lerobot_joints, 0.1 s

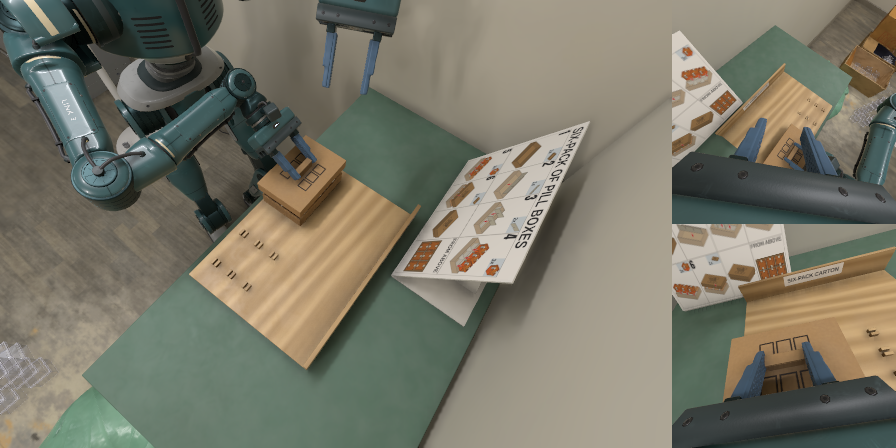R joints 73 17 -91 118 -160 92 88, 469 25 110, 79 13 -60, 17 -98 1, 49. L joints 89 24 -46 87 -98 94 5, 539 54 375, 37 -52 -77, -81 -58 0, 48. Torso joints 383. Camera 807 -271 739, -26 35 -90, 70 71 8
{"right_j1.pos": 73.5, "right_j2.pos": 17.2, "right_j3.pos": -91.4, "right_j4.pos": 117.6, "right_j5.pos": -160.2, "right_j6.pos": 91.7, "right_j7.pos": 88.4, "right_grip.pos": 45, "left_j1.pos": 89.5, "left_j2.pos": 24.3, "left_j3.pos": -46.0, "left_j4.pos": 86.8, "left_j5.pos": -97.7, "left_j6.pos": 93.9, "left_j7.pos": 4.6, "left_grip.pos": 44, "t1.pos": 382.5}

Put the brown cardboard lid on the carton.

{"right_j1.pos": 73.4, "right_j2.pos": 17.3, "right_j3.pos": -92.3, "right_j4.pos": 117.2, "right_j5.pos": -160.7, "right_j6.pos": 91.1, "right_j7.pos": 89.1, "right_grip.pos": 36, "left_j1.pos": 89.5, "left_j2.pos": 24.3, "left_j3.pos": -46.0, "left_j4.pos": 86.8, "left_j5.pos": -97.7, "left_j6.pos": 93.9, "left_j7.pos": 4.6, "left_grip.pos": 44, "t1.pos": 382.6}
